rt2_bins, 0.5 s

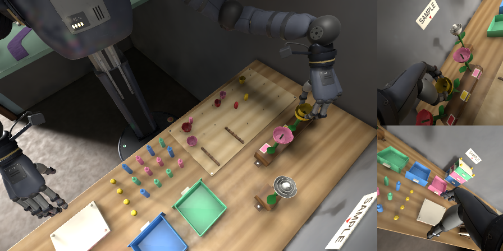R 430 -310 214, 0 0 -100, 100 0 0, 96, tips 15 -12 123, 21 106 124, 4 106 125, -13 107 122, -28 104 102. L 631 434 197, -1 0 -100, -93 37 0, 34, tips 15 -22 124, 24 -71 125, 7 -71 125, -10 -42 56, -22 -42 51. Base. Camera 772 -32 742, -48 21 -85, 54 84 -10

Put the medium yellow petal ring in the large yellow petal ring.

0 128 128 128 128 128 128 0 128 128 128 128 128 128 128 128 128 128 128 128 128 128 128 128 128 128 128 128 128 142 127 139 129 129 119 129 128 120 129 128 128 128 128 128 128 128 128 128
